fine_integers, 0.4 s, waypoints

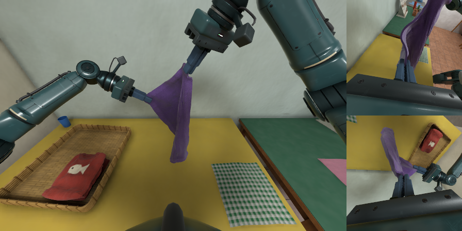R 471 -46 519, 26 43 -86, -55 80 24, 4. L 529 97 390, 7 -86 -50, -100 -9 0, 3. Base. Head 0 36. Camera 117 0 609, 81 0 -59, 0 -100 0
47105,-4594,51873,-7360,26117,5080,383,52923,9666,38955,16631,-15263,9582,303,0,0,0,1,6295

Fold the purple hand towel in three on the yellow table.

48241,-5274,50480,-8528,26275,5070,0,51792,11630,42534,18044,-17282,7592,10,-2,22,0,1,6303
